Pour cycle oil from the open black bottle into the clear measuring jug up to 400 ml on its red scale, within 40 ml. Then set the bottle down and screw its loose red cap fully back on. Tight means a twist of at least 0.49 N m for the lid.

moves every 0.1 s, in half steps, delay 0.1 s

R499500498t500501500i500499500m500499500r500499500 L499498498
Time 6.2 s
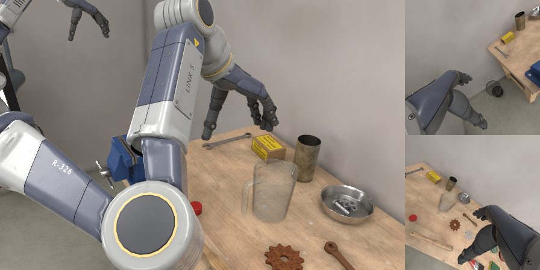C530 R517582399499600500587501549096t515488623i521606624m504606625r487607622l472604602e489572318 L408585558500600500413500451096t515512623i521394624m504394625r487393622l472396602e343586509

R491516502504500501500t500504501i500498501r500496500l500497502
R480544511511502505500t500518504i500491503m500494501
R472572520522504510500t500502501i500498501m500496500l500498501
R465594524533504515500m500498500e453608482
R459604524541506519500e426630476
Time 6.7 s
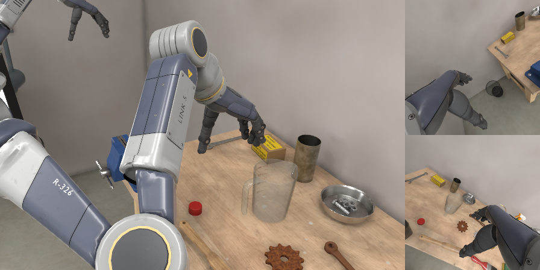C530 R512595403494599512588499547089t515497625i521600626m504602626r488603622l472601604e487582317 L408585558500600500413500451096t515512623i521394624m504394625r487393622l472396602e343586509

R458606526546506520500e399642484
R458604526548506521500e373640496
R459602524548508523500e350630513
R461594523544508520500e344608530
R465584522539506518500e355580543
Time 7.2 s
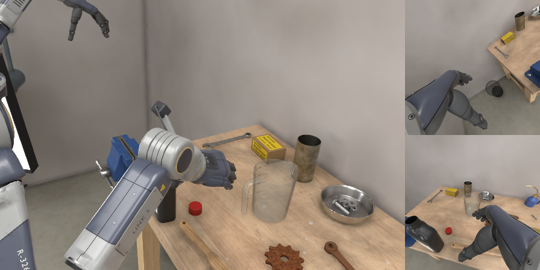C530 R501623412478581554591498541096t515492624i521602625m504602626r487603622l472600605e456619315 L408585558500600500413500451096t515512623i521394624m504394625r487393622l472396602e343586509

R469578523535504515500e382546531
R470578527535504515500e422508490
R468580529535504515500e466480454
R466578528533504515500e501470447
R469566533528506513500e523478467
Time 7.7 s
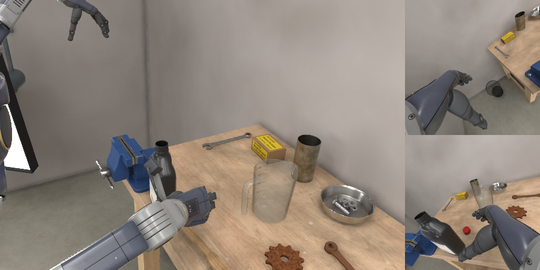C530 R492644422470554579593498536096t515492624i521602625m504602626r487603622l472600605e429628316 L408585558500600500413500451096t515512623i521394624m504394625r487393622l472396602e343586509

R476548537520504511500e532490490
R480528536511502507500e532496502
R487512528e526498505
R493504513502500501500e514500504
R498500499
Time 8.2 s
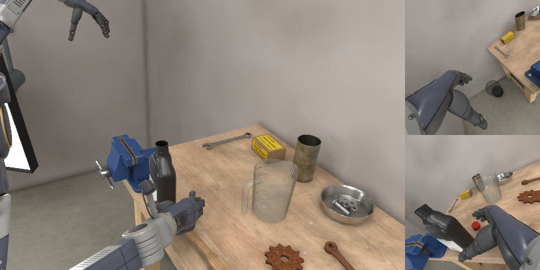C530 R486653431469541586594500534096t515492624i521602625m504602626r487603622l472600605e436625312 L408585558500600500413500451096t515512623i521394624m504394625r487393622l472396602e343586509

hold
hold
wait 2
R499498496
hold
R499498496
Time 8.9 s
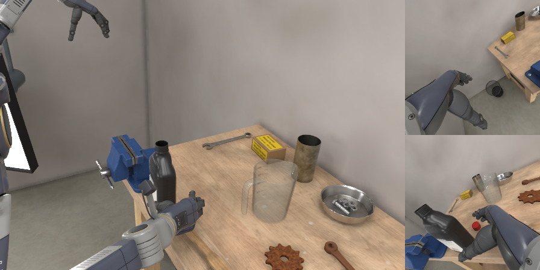C530 R486653431469541586594500534096t515492624i521602625m504602626r487603622l472600605e436625312 L408585558500600500413500451096t515512623i521394624m504394625r487393622l472396602e343586509

hold
hold
R493506521t500501500i500499500r500498500l500501500e525498507
R484514547t500508502i500498501m500498500r500496500l500499501e526510527
R477520564t500503500i500499500m500497500r500497500l500498501
R474522570500502500500t500504500i500496500m500492500r500495500l500497502
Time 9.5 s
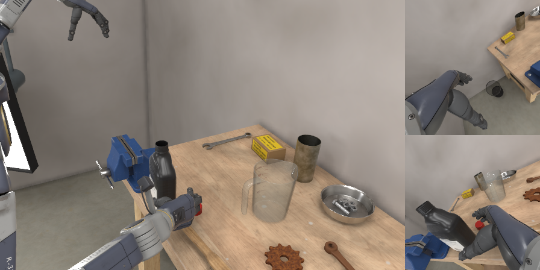C530 R485655436469541586594500534093t515494625i521601626m504602626r488601622l472600605e439625315 L408585558500600500413500451096t515512623i521394624m504394625r487393622l472396602e343586509

R476518560m500495500r500495500l500496502
R482514547t500506500i500493500m500493500r500495500l500496502
R486512529t500503500i500491500r500495500
R492508516t500503500i500497500m500495500r500495500l500496501
R498502508t500502500i500497500m500496500r500496500l500497501
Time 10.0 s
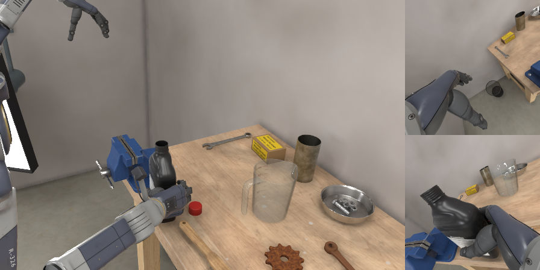C530 R479660452470541586594500533076t515501625i521591626m504592626r488593622l472593608e431634331 L408585558500600500413500451096t515512623i521394624m504394625r487393622l472396602e343586509

Rt500503500i500498500
hold
Rt500502500i500497500m500495500r500495500l500496501
Rt500502500i500497500l500493501
Rt500502500m500495500r500495500
